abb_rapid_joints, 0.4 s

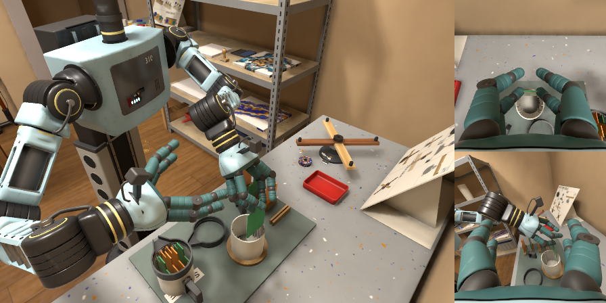R joints 9 51 18 102 -50 78 -132, 466 -279 335, 31 95 -7, 91 -32 -28, 112, tips 19 -66 131, 19 66 131, -19 66 131, -19 -66 131. L joints 64 -14 -62 74 18 -83 140, 561 -179 215, 67 -24 -70, -34 -94 0, 17, tips 19 16 131, 19 -17 131, -19 -18 131, -19 18 131. Torso joints 689. Base. Camera 683 -577 663, -36 71 -60, 90 44 -2
T_ROB_R: MoveAbsJ [8.6,50.8,17.7,101.7,-49.9,77.9,-132.5], vmax, fine, tool0;
T_ROB_R: g_MoveTo 111.7;
T_ROB_R: Set_thumb [18.6,-65.9,131.1];
T_ROB_R: Set_index [18.6,65.7,131.2];
T_ROB_R: Set_middle [-18.6,65.7,131.2];
T_ROB_R: Set_ring [-18.6,-65.8,131.2];
T_ROB_L: MoveAbsJ [63.9,-13.6,-62.5,74.1,18.0,-82.7,139.6], vmax, fine, tool0;
T_ROB_L: g_MoveTo 16.9;
T_ROB_L: Set_thumb [18.6,16.5,131.2];
T_ROB_L: Set_index [18.6,-16.7,130.7];
T_ROB_L: Set_middle [-18.6,-17.9,131.3];
T_ROB_L: Set_ring [-18.6,17.9,131.3];
Set_torso [689.2];
Set_base [0.0,0.0,0.0];

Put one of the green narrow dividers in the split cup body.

T_ROB_R: Set_thumb [18.6,-65.8,131.2];
T_ROB_R: Set_ring [-18.6,-65.7,131.2];
T_ROB_L: MoveAbsJ [62.3,-13.0,-63.7,74.7,16.3,-81.0,140.8], vmax, fine, tool0;
T_ROB_L: g_MoveTo 17.5;
T_ROB_L: Set_thumb [18.6,16.8,131.5];
T_ROB_L: Set_index [18.6,-16.7,131.4];
T_ROB_L: Set_middle [-18.6,-6.9,127.3];
T_ROB_L: Set_ring [-18.6,6.8,127.3];
Set_base [0.1,0.2,0.0];
